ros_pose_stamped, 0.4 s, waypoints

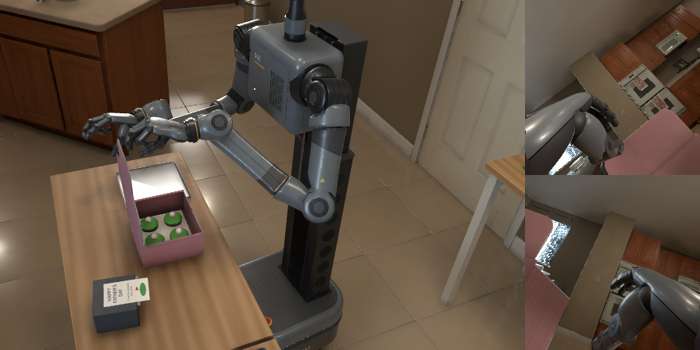R 599 -212 233, 75 25 -62, 66 -15 74, 88, tips 17 -6 123, 28 98 125, 6 99 124, -13 40 66. L 559 63 373, 71 -18 -68, -65 19 -73, 24, tips 17 -27 123, 25 -67 125, 6 -67 125, -13 -40 67. Base. Camera 850 1164 1129, -42 -68 -60, -87 49 5
right_pose: {position: {x: 0.5986, y: -0.2120, z: 0.2331}, orientation: {x: 0.646, y: 0.625, z: 0.394, w: 0.189}}
right_gripper: {position: 0.0879}
right_thumb: {thumb_x: 0.0169, thumb_y: -0.0059, thumb_z: 0.1234}
right_index: {index_x: 0.0283, index_y: 0.0983, index_z: 0.1249}
right_middle: {middle_x: 0.0056, middle_y: 0.0987, middle_z: 0.1243}
right_ring: {ring_x: -0.0131, ring_y: 0.0403, ring_z: 0.0665}
left_pose: {position: {x: 0.5586, y: 0.0628, z: 0.3728}, orientation: {x: -0.553, y: 0.731, z: -0.313, w: 0.248}}
left_gripper: {position: 0.0240}
left_thumb: {thumb_x: 0.0173, thumb_y: -0.0265, thumb_z: 0.1230}
left_index: {index_x: 0.0253, index_y: -0.0671, index_z: 0.1249}
left_middle: {middle_x: 0.0056, middle_y: -0.0670, middle_z: 0.1247}
left_ring: {ring_x: -0.0131, ring_y: -0.0402, ring_z: 0.0667}
base: {forward: 0.0000, left: 0.0000, turn_left: 0.000}

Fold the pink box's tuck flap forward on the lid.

right_pose: {position: {x: 0.5990, y: -0.2118, z: 0.2328}, orientation: {x: 0.647, y: 0.625, z: 0.394, w: 0.189}}
right_gripper: {position: 0.0878}
right_thumb: {thumb_x: 0.0170, thumb_y: -0.0059, thumb_z: 0.1234}
right_index: {index_x: 0.0284, index_y: 0.0984, index_z: 0.1249}
right_middle: {middle_x: 0.0056, middle_y: 0.0988, middle_z: 0.1243}
right_ring: {ring_x: -0.0131, ring_y: 0.0403, ring_z: 0.0666}
left_pose: {position: {x: 0.5940, y: 0.0509, z: 0.3385}, orientation: {x: -0.551, y: 0.726, z: -0.323, w: 0.255}}
left_gripper: {position: 0.0243}
left_thumb: {thumb_x: 0.0173, thumb_y: -0.0263, thumb_z: 0.1230}
left_index: {index_x: 0.0253, index_y: -0.0674, index_z: 0.1246}
left_middle: {middle_x: 0.0056, middle_y: -0.0673, middle_z: 0.1244}
left_ring: {ring_x: -0.0131, ring_y: -0.0402, ring_z: 0.0674}
